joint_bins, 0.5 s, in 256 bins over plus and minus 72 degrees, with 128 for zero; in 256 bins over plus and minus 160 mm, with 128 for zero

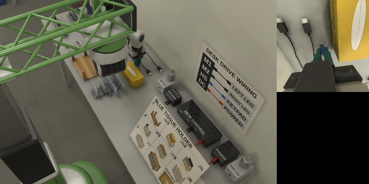R joints -82 65 109 54 -79 -60 110, 685 400 41, 1 0 -100, -100 -3 -1, 14. Torso joints 601. Base. Camera 39 -708 1370, 31 53 -79, 86 -51 0

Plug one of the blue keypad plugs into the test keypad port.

122 135 131 166 138 119 64 0 128 128 128 128
